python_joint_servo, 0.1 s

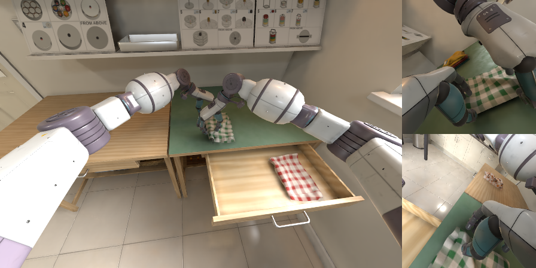R joints 94 44 -63 96 91 -76 -43, 728 -140 837, -1 -12 -99, 4 99 -12, 38, tips 21 29 153, 30 88 155, 6 88 155. L joints 107 13 -79 59 107 -58 -52, 871 -146 837, 1 -12 -99, -7 99 -12, 39, tips 22 -28 153, 30 -87 154, 6 -88 155. Torso joints 372. Base. Head -9 46. Camera 235 -11 1323, 69 -10 -72, -15 -99 0
right.servo_j([1.633, 0.764, -1.092, 1.671, 1.593, -1.332, -0.747])
right.gripper.move(0.038)
right.move_thumb(0.021, 0.029, 0.153)
right.move_index(0.030, 0.088, 0.155)
right.move_middle(0.006, 0.088, 0.155)
left.servo_j([1.872, 0.222, -1.387, 1.023, 1.867, -1.006, -0.899])
left.gripper.move(0.039)
left.move_thumb(0.022, -0.028, 0.153)
left.move_index(0.030, -0.087, 0.154)
left.move_middle(0.006, -0.088, 0.155)
torso.move(0.372)
base.move(0.000, 0.000, 0.000)
head.move(-0.150, 0.799)

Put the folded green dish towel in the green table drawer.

right.servo_j([1.634, 0.750, -1.111, 1.666, 1.558, -1.339, -0.734])
right.move_thumb(0.021, 0.029, 0.154)
left.servo_j([1.836, 0.231, -1.362, 1.022, 1.878, -0.981, -0.937])
left.move_middle(0.006, -0.087, 0.154)
head.move(-0.152, 0.799)
